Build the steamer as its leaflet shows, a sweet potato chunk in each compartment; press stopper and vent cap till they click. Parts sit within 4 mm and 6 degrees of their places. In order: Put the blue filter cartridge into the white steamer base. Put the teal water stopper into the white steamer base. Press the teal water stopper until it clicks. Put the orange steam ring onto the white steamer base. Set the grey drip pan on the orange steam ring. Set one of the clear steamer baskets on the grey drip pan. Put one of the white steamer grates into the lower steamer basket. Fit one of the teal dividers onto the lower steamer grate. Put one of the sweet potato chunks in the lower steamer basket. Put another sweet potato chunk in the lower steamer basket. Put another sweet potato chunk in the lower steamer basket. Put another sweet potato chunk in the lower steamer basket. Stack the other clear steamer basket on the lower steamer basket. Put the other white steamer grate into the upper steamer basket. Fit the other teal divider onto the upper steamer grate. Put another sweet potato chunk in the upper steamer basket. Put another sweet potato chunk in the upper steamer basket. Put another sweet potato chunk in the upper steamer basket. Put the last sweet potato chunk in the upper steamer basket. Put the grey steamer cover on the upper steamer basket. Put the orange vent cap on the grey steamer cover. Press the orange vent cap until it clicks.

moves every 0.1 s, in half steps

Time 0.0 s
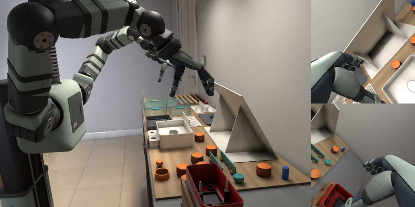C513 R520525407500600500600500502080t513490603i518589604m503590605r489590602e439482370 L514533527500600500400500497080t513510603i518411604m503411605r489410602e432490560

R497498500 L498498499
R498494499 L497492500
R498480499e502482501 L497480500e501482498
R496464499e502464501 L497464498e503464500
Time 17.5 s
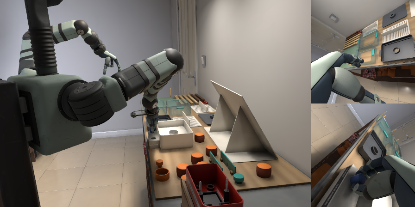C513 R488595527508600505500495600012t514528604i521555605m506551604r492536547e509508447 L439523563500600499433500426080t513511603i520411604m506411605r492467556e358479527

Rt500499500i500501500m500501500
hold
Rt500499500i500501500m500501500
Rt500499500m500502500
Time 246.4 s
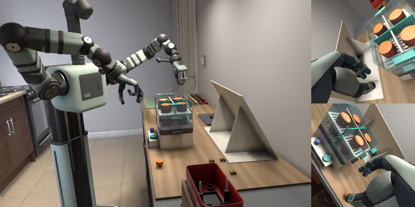C513 R469546481500600497596501529049t513508604i520570605m506570605r491533555e384481446 L529543558500600500452500588015t512474604i520447605m505447605r492467555e484502637

B497518469
B499512478
B499507487
hold
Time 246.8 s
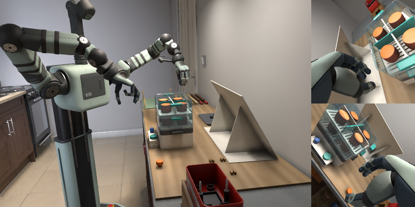C513 R466546481500600497597501523049t513508604i520570605m506570605r491533555e378481453 L531543554500600500457500590015t512474604i520447605m505447605r492467555e492502636

hold
hold
hold
hold
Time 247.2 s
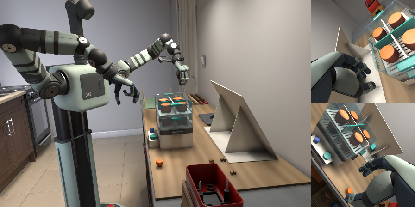C513 R466546480500600497597501523049t513508604i520570605m506570605r491533555e378481453 L530543554500600500457500590015t512474604i520447605m505447605r492467555e492502636

hold
hold
hold
L502512521500498500500t500503500i500497500m500498500
L510528544500494500500t500506500i500494500m500494500
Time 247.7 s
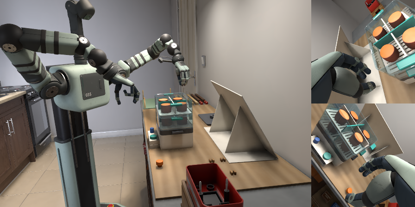C513 R466546480500600497597501523049t513508604i520570605m506570605r491533555e378481453 L531544556500600500456500590016t512475604i520446605m505446605r492467555e491504637

L518540564500492500500t500509500i500491500m500491500
L524546573498490499500t500510500i500490500m500490500
L528550574500488500500t500511500i500489500m500489500
L532552572500488500500t500512500i500489500m500489500
